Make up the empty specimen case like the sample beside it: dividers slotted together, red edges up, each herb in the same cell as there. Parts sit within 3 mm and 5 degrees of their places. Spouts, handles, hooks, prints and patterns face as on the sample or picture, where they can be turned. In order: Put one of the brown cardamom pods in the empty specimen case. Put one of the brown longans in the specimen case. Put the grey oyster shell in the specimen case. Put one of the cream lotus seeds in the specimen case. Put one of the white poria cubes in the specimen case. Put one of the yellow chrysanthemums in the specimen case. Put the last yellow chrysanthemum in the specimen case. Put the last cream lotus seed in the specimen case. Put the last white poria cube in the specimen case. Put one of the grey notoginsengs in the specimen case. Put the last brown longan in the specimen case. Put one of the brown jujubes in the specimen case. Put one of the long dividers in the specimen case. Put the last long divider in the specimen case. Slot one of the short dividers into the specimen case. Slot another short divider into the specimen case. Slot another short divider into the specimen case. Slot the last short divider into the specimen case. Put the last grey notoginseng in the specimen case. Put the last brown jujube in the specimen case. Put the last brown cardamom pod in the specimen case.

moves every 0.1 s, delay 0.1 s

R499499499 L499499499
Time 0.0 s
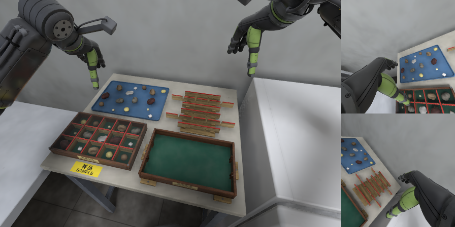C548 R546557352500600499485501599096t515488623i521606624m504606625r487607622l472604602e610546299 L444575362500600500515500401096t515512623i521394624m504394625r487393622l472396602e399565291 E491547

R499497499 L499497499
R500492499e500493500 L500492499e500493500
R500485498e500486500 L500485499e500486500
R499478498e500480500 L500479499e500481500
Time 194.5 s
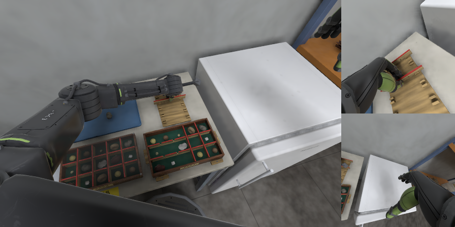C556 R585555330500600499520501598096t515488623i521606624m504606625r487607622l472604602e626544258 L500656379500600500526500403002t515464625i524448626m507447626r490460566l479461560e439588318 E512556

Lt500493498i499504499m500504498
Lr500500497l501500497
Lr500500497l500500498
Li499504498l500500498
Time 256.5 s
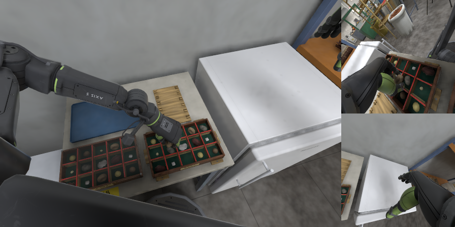C556 R585555330500600499520501598096t515488623i521606624m504606625r487607622l472604602e627543258 L502644311500600505407498538012t515472624i515435625m506456570r490460563l479460557e413559320 E512556

L531524483497509500500e538525507
L519529489498506499500e525526501
L507523495
L500514498
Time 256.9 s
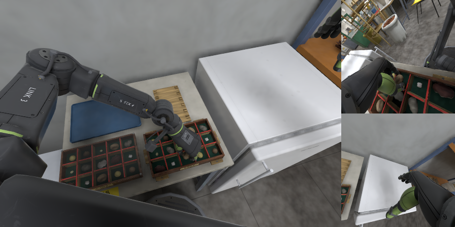C556 R585555330500600499520501598096t515488623i521606624m504606625r487607622l472604602e626543258 L516653304500600500413500550012t515472624i515435625m506456570r490460563l479460557e430568324 E512556

hold
hold
hold
Lt499498500i500502500
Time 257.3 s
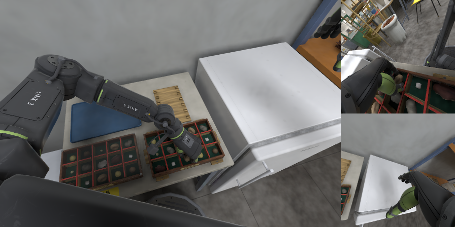C556 R585555330500600499520501598096t515488623i521606624m504606625r487607622l472604602e627543258 L517656303501600500413501550012t515473624i515435625m506456570r490460563l479460557e431571324 E512556

Lt500499500i500501500
L499499499t500501500i500499500
Lt500501500i500498500
L499498499
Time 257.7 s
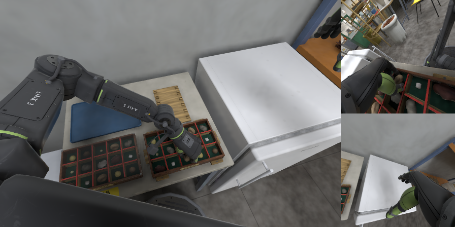C556 R585555330500600499520501598096t515488623i521606624m504606625r487607622l472604602e627543258 L516656303501600500413501550013t515474624i515435625m506456570r490460563l479460557e431571324 E512556

hold
hold
L499498499
L499494499
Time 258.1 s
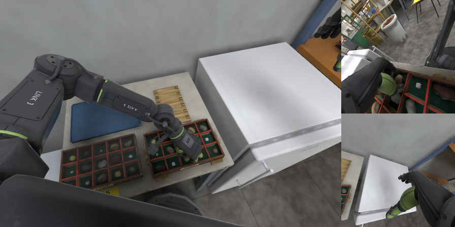C556 R585555330500600499520501598096t515488623i521606624m504606625r487607622l472604602e627543257 L516656303501600500413501550014t515474624i515434625m506456570r490460563l479460557e431570324 E512556

L499490499
L499486500i500499500m500500501r500500501l500500501
L499484500m500500502r500500502
L500481500i500499500m500500502l500500502
